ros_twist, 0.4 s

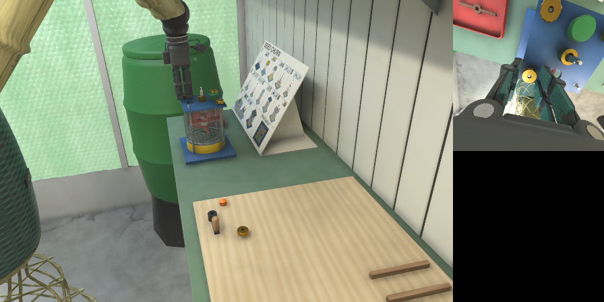R 658 184 192, 0 1 -100, -12 -99 -1, 32. Base. Camera 445 -900 555, 26 84 -47, 94 -33 -6

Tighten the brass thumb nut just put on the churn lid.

twist: {linear: {x: 0.001, y: -0.001, z: -0.001}, angular: {x: 0.00, y: -0.01, z: 2.08}}
gripper: {position: 0.032}
cmd_vel: {linear: {x: 0.000, y: 0.000}, angular: {z: 0.000}}
